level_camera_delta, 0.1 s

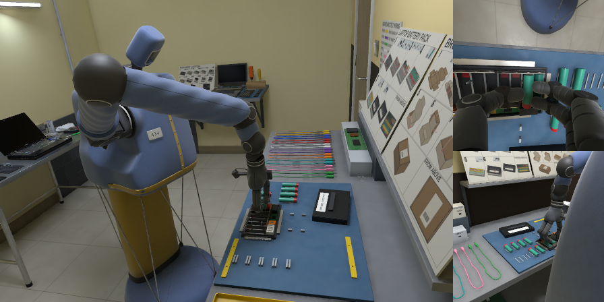R 60 616 1015, 4 99 16, 25 -17 95, 10, tips 0 -18 159, 15 15 160, -15 15 160. Base. Camera 1454, -4 36 93, 99 10 0

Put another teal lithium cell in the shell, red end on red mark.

R500505500500500500490t500506497i500495498m500496498 B500500500
